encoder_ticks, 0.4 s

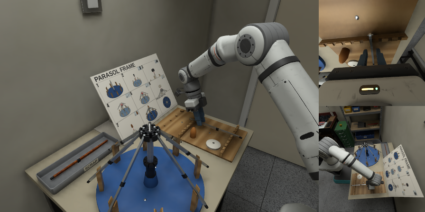R joints 25 48 79 -12 72 -26, 555 -283 25, -37 -4 -93, 10 -99 0, 26. Torso joints 347. Base. Camera 208 404 537, 57 -65 -50, -75 -66 1
2337,2592,2950,1915,2870,1753,26,347,0,0,2048

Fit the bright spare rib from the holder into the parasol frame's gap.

2337,2600,2951,1914,2862,1755,26,347,0,0,2048
